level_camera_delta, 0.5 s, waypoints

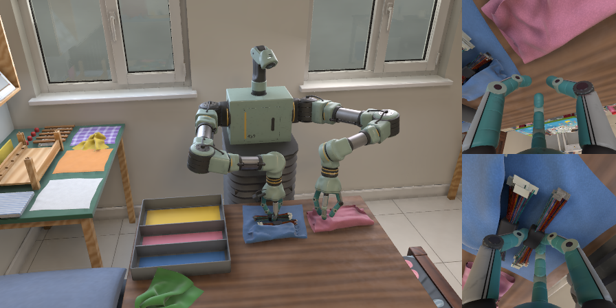R 152 951 1276, 0 100 -2, -9 2 100, 12, tips 0 -26 148, 7 5 146, -4 6 147. L 335 878 1177, -5 97 -23, 99 8 13, 29, tips 0 22 146, 19 -11 147, -20 -12 146. Base. Camera 973, -1 47 88, 100 2 0

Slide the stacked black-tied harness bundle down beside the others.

R502500484500499500489t500516494i486491491m516488489 L501500500501500500501t500500500i500500500m500500501 B500500500
